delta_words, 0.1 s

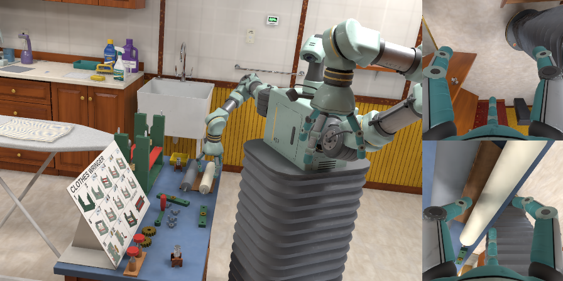R 67 779 1697, 1 100 0, 99 0 -13, 81, tips 0 -49 146, 42 24 147, -42 24 147. L 283 312 847, 0 100 0, -37 0 93, 142, tips 0 82 147, 71 -41 147, -71 -41 147. Base. Camera 840, 3 35 94, 100 -9 0

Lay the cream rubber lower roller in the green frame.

R down 30 close 1t500501500i500500500m500500500 L right 0 B500500500
